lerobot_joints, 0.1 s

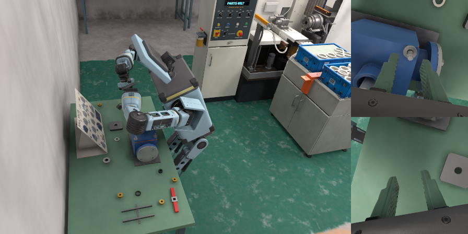R joints 121 65 -89 135 -64 78 -51, 311 -191 214, -21 35 -91, 87 50 -1, 34. L joints 131 25 -95 127 103 -83 -80, 337 60 209, 1 0 -100, 0 -100 0, 34. Torso joints 429. Base. Camera 525 1415 1357, -26 -73 -63, -96 27 8
{"right_j1.pos": 121.5, "right_j2.pos": 65.4, "right_j3.pos": -89.4, "right_j4.pos": 135.1, "right_j5.pos": -63.8, "right_j6.pos": 77.9, "right_j7.pos": -51.5, "right_grip.pos": 31, "left_j1.pos": 130.7, "left_j2.pos": 25.3, "left_j3.pos": -95.3, "left_j4.pos": 126.6, "left_j5.pos": 102.8, "left_j6.pos": -82.6, "left_j7.pos": -80.0, "left_grip.pos": 30, "t1.pos": 429.1, "forward.pos": 0.0, "left.pos": 0.0, "turn_left.pos": 0.0}

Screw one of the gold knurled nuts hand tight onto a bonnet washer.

{"right_j1.pos": 121.5, "right_j2.pos": 65.3, "right_j3.pos": -89.3, "right_j4.pos": 135.1, "right_j5.pos": -63.8, "right_j6.pos": 77.9, "right_j7.pos": -51.5, "right_grip.pos": 31, "left_j1.pos": 134.2, "left_j2.pos": 25.7, "left_j3.pos": -96.7, "left_j4.pos": 125.8, "left_j5.pos": 105.6, "left_j6.pos": -81.4, "left_j7.pos": -58.9, "left_grip.pos": 30, "t1.pos": 428.8, "forward.pos": 0.0, "left.pos": 0.1, "turn_left.pos": 0.0}
